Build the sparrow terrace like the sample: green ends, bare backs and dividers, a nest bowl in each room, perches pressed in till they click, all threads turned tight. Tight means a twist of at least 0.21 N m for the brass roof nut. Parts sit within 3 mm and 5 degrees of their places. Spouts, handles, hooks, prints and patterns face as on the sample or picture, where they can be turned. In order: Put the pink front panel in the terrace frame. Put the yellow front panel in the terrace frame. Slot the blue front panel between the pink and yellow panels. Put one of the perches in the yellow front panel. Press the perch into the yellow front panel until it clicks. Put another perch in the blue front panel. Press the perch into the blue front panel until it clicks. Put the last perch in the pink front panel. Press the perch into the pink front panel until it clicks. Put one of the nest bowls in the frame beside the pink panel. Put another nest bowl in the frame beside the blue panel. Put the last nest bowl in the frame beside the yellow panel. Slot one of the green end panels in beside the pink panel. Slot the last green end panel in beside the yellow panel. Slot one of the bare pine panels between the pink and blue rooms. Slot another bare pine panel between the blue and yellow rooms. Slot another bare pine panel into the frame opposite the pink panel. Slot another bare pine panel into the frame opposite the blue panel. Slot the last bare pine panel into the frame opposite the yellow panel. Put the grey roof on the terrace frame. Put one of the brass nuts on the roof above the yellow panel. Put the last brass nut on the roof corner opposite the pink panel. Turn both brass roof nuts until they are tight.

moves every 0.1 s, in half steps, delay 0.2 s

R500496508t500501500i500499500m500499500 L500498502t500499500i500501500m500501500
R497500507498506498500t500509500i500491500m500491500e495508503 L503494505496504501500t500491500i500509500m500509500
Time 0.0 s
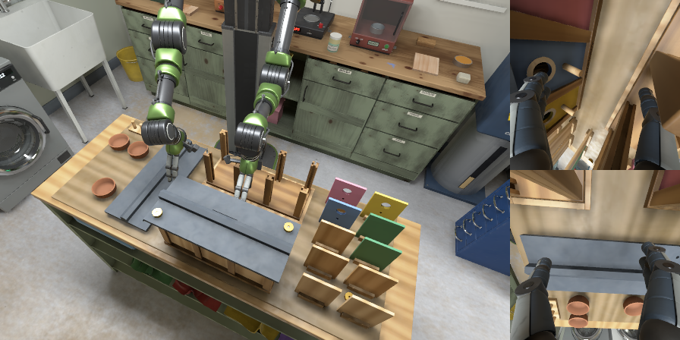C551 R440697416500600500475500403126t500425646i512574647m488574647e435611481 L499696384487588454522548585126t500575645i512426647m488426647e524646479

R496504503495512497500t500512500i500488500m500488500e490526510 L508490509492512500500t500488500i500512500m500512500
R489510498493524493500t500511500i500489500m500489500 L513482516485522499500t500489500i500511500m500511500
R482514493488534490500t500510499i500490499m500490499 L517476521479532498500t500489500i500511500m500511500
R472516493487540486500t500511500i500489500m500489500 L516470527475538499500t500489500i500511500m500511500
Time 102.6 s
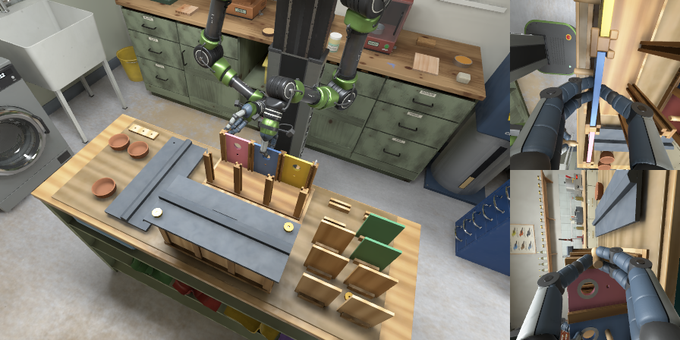C551 R483694461432517429500597524004t500489644i512510646m488510646e456659543 L519686425499600500459500409001t500511644i512492645m488492645e592665485

R558536484497466525500
R555536479499466523500
R547534478502468520500
R532526475503476514500
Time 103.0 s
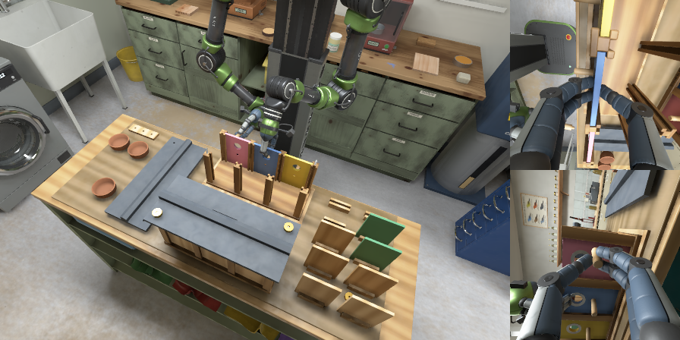C551 R494700460446503416480597517004t500489644i512510646m488510646e459661537 L519686425499600500459500409001t500511644i512492645m488492645e592665485

R514518471502484510500
R500508469
R492504473
R492500481
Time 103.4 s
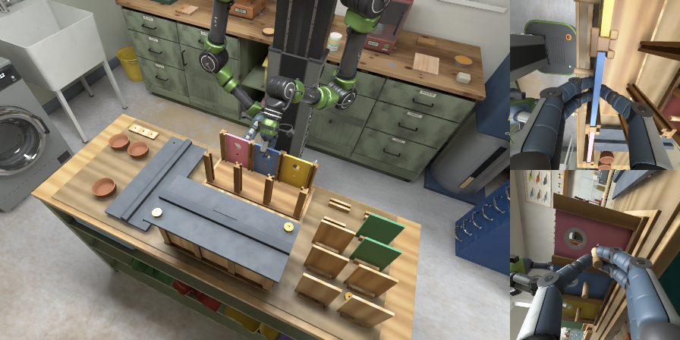C551 R500704455458500409469594514004t500489644i512510646m488510646e462662537 L519686425499600500459500409001t500511644i512492645m488492645e592665485

hold
hold
R500500498
hold
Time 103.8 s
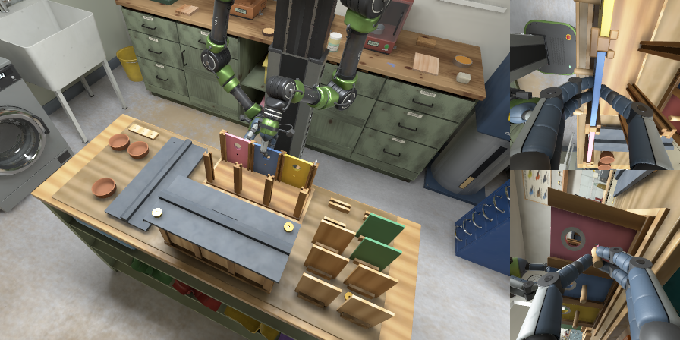C551 R498704452459500409469594514004t500489644i512510646m488510646e464662539 L519686425499600500459500409001t500511644i512492645m488492645e592665485

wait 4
R500500500
hold
hold
R496500493506500499500
R493498487509502496500
R490496482513502495500
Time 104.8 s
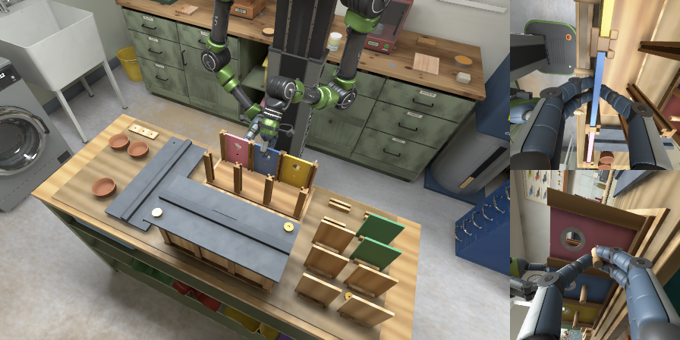C551 R498704451459500409469594514004t500489644i512510646m488510646e464662540 L519686425499600500459500409001t500511644i512492645m488492645e592665485

R490496482511502496500
R492498483509502496500
R495500485
R495500487
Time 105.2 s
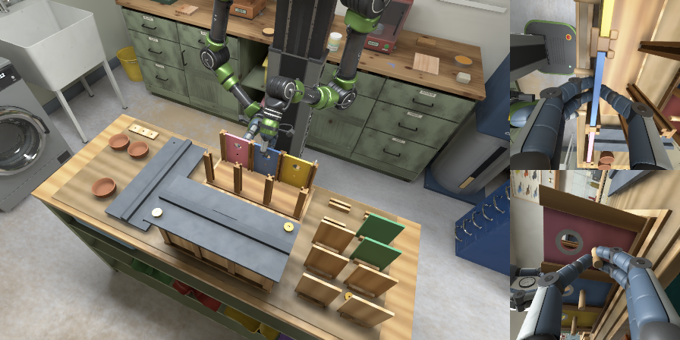C551 R497704448458507410472594521004t500489644i512510646m488510646e462661542 L519686425499600500459500409001t500511644i512492645m488492645e592665485

R495500487
R496500491
hold
R500500498
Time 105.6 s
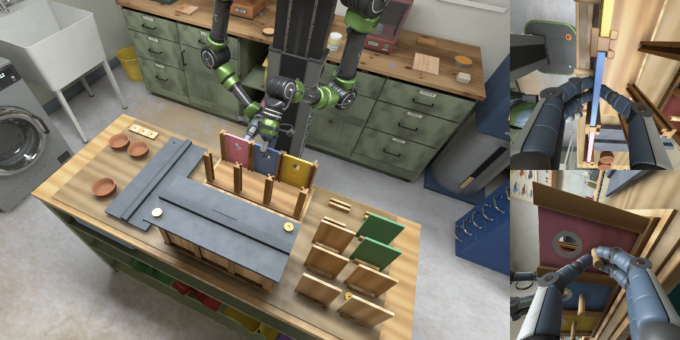C551 R496704446457509410473594522003t500489644i512510646m488510646e463661543 L519686425499600500459500409001t500511644i512492645m488492645e592665485

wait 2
Rt500502499i500498499m500498499
Rt500499500i500499500m500499500
Rt500498500i500502500m500502500
Rt500497500i500503500m500503500
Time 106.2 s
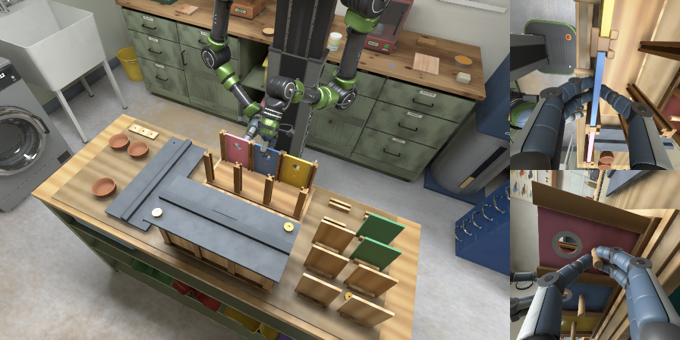C551 R496704446457509410473594522004t500489644i512510646m488510646e464661544 L519686425499600500459500409001t500511644i512492645m488492645e592665485

Rt500497500i500505500m500505500
Rt500493500i500508500m500509500
Rt500493501i500507501
hold
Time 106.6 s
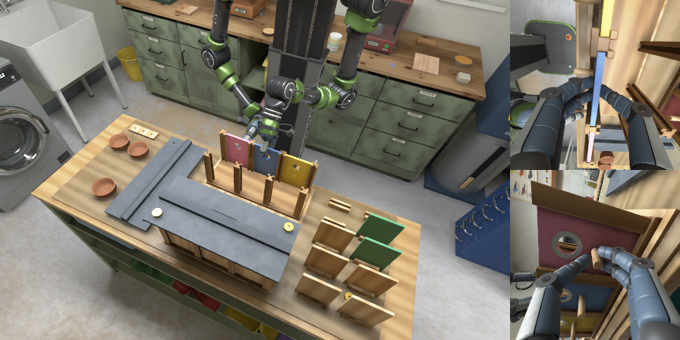C551 R495704446457509410473594522010t500486644i512513646m488513646e464662544 L519686425499600500459500409001t500511644i512492645m488492645e592665485

hold
hold
Rt500499500i500501500
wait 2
R508500519t500492500i500508500m500508500
R515502534t500492500i500508500
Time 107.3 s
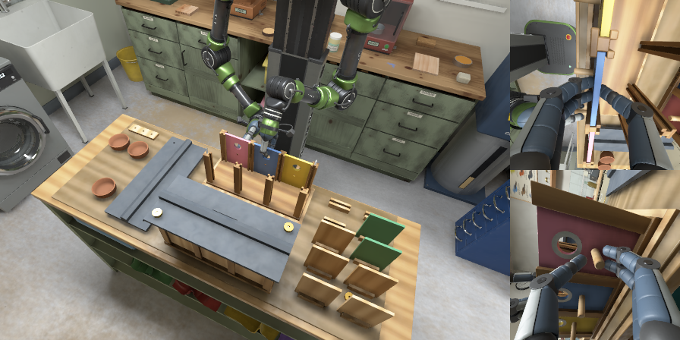C551 R495704446457509410473594522024t500479645i512520647m488520646e464662544 L519686425499600500459500409001t500511644i512492645m488492645e592665485

R517510543496498501500
R510520539495498503500
R499532527491498504500
R493540514489498506500
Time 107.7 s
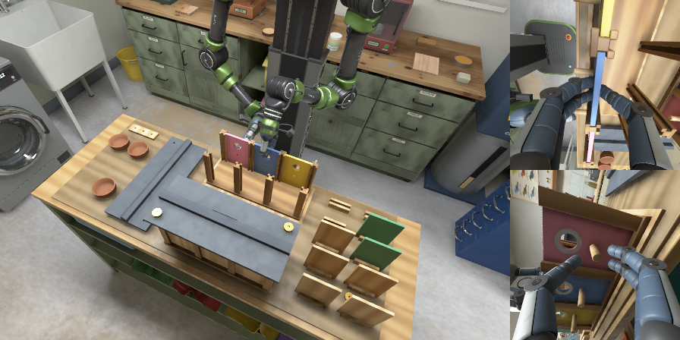C551 R498705451458508410472594521038t500472645i512527647m488527646e461661541 L519686425499600500459500409001t500511644i512492645m488492645e592665485

R488534502491498504500
R489524494493500504500
R489512488
R491504484
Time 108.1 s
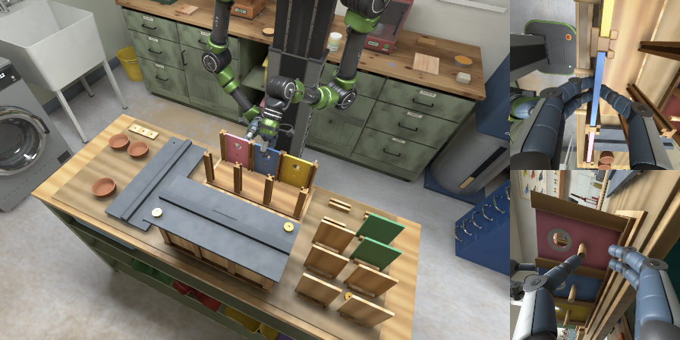C551 R496711453459501409469594515040t500471645i512528647m488528646e465663538 L519686425499600500459500409001t500511644i512492645m488492645e592665485

R492500481
R491498477502500500500
R488500472t500499501
R488502470
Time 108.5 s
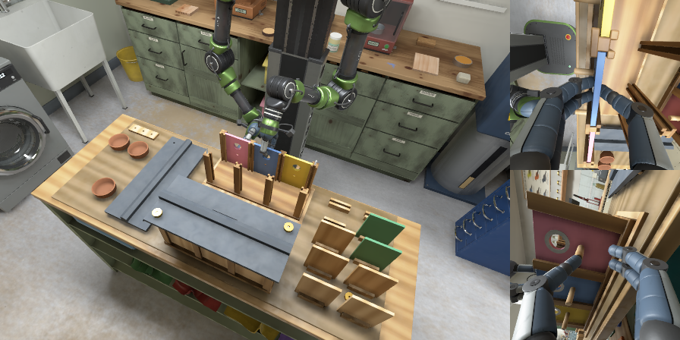C551 R495711452459498409468594513040t500471644i512528647m488528646e468663538 L519686425499600500459499409001t500511644i512492645m488493645e592665485

R488504470t500499502
Rt500498503
Rt500497504
hold
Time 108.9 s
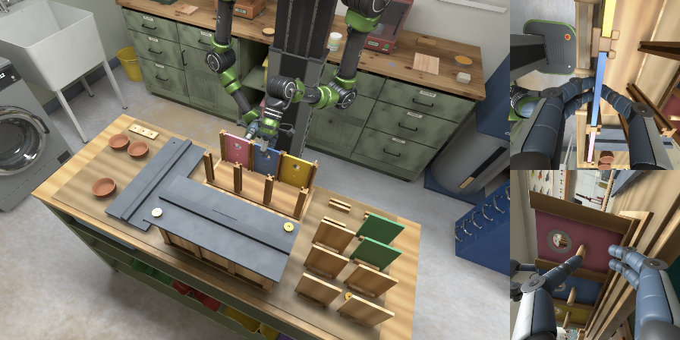C551 R495711451460496408467594510038t500473643i512528647m488528646e469663539 L519686425499600499459499409001t500512644i512493645m488493645e592665485

hold
R492506483t500496504
R496506493t500495504
R501506504t500495504
R507502513
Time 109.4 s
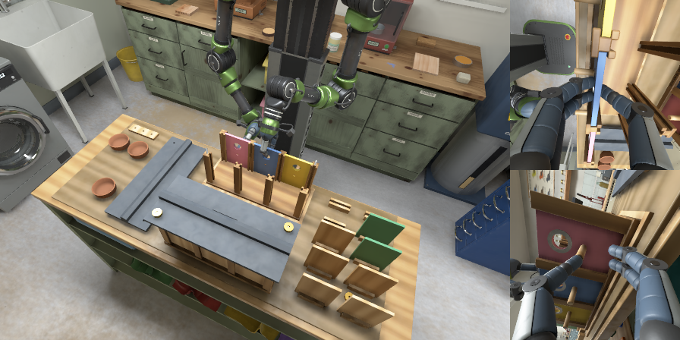C551 R495711452461496408467594510038t500473644i512528647m488528646e469663539 L519686425499600499459499409001t500512644i512493645m488493645e592665485

R511492514
R513484516t500500499
R512484510t500503498
Rt500503497
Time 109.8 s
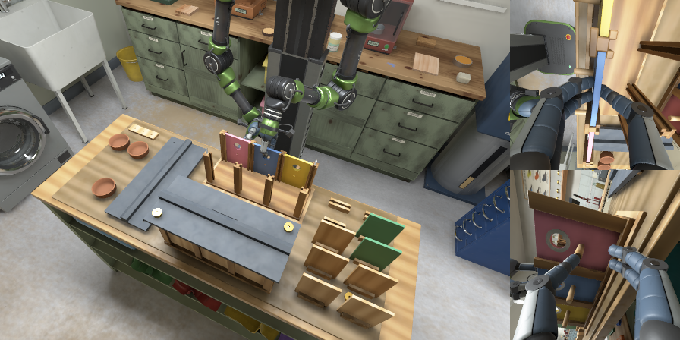C551 R496711453459499409469594513043t500468648i512528647m488528646e466663537 L519686425499600500459500409001t500511644i512492645m488492645e592665485

R502496502
hold
hold
hold
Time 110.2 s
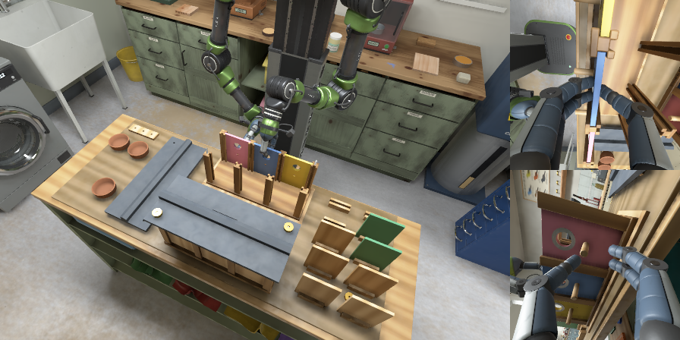C551 R498709455459500409469594514040t500471646i512528647m488528646e464663537 L519686425499600500459500409001t500511644i512492645m488492645e592665485

L502504502t500485493i500510496m500512495
L502498502t500499500i500501500m500501500
Lt500501500i500499500m500499500
R504498501 L502498500t500502500i500497500m500497500
R513490505497498495500 Lt500503500i500496500m500497500
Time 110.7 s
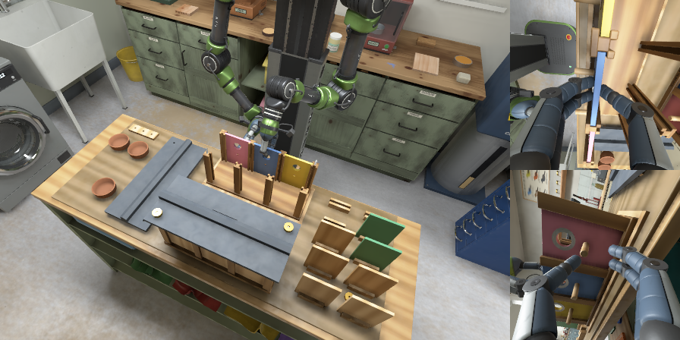C551 R497709455459500409469594514040t500471645i512528647m488528646e464663537 L519686425500600500459500409004t500513645i512491646m488492646e592665485

R526478507491498487500 Lt500506500i500492500m500492500
R538460494485496477500 Lt500507501i500492501m500492501
R544446477481496467500 L502496502t500504501
R546436464478496462500 L502474502
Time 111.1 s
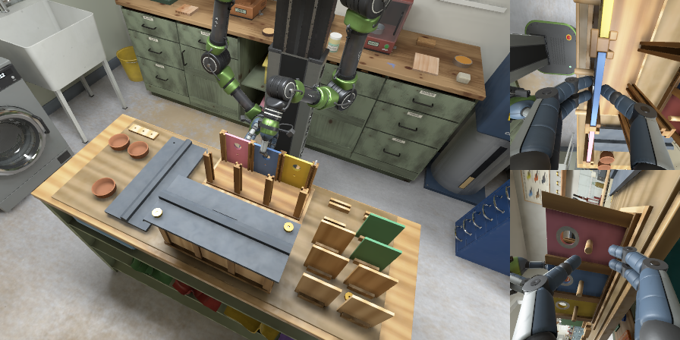C551 R500707455460499408473596511040t500471645i512528647m488528646e464663536 L519685425500600500459500409013t500517645i512486646m488487646e592665485

R545432460475496460500 L504450497502500502500
R541430461474494461500 L507428472508500509500m500499500
R537428462474494461500 L511420445515502515500
R531426461472494463500 L517420413521502522500
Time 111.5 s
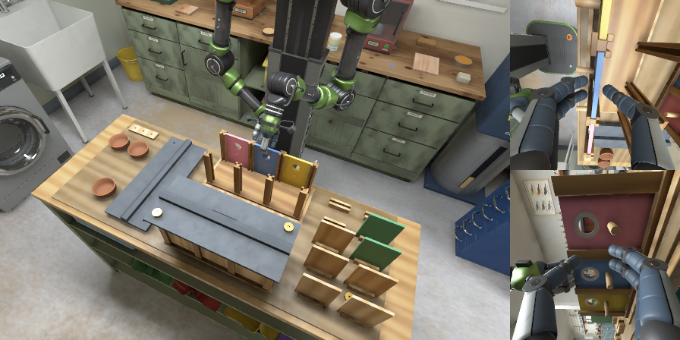C551 R508696449462497408496600498040t500471645i512528647m488528646e468664535 L519680425499600501459500409021t500520646i512482646m488482647e590665484

R526424460472496463500 L520426396526502527500
R522422459472496463500 L521432385528502529500
R517422462470498463500 L523434383529502531500
R511420463470498463500 L525434383529502531500
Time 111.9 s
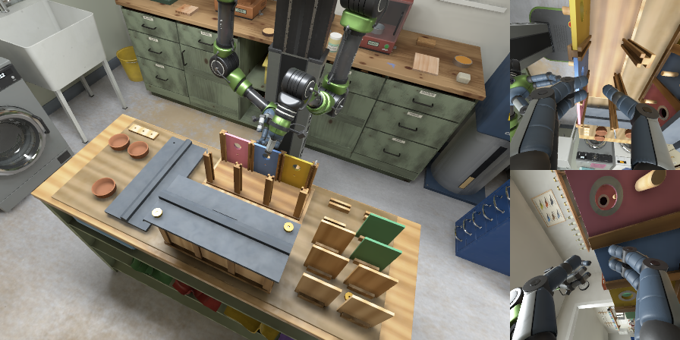C551 R513683442463490408520596482040t500471645i512528647m488528646e473665533 L522667410485598514458507410021t500520646i512482646m488481646e580665474

R505420464468498464500 L525434385529502531500
R499418465468498466500 L526434387529502531500
R495418466468498466500 L524434387529502531500
R487418468468500466500 L522434387529502531500
